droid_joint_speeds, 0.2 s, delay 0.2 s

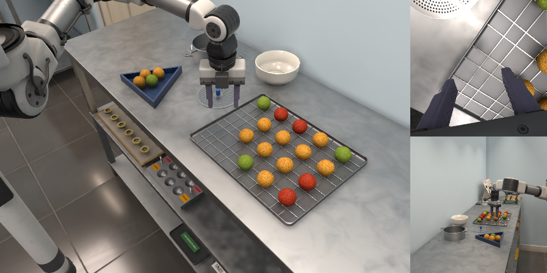R joints -33 105 95 114 79 80 62, 654 -181 928, 1 1 -100, 63 -78 0, 57. Torso joints 643. Base. Camera 116 -661 1495, 50 52 -69, 68 -73 -6

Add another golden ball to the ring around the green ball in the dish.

[0.40, -0.05, 0.11, -0.21, 0.04, -0.05, -0.56, 0.48, 0.000, 0.000, 0.000, 0.00]
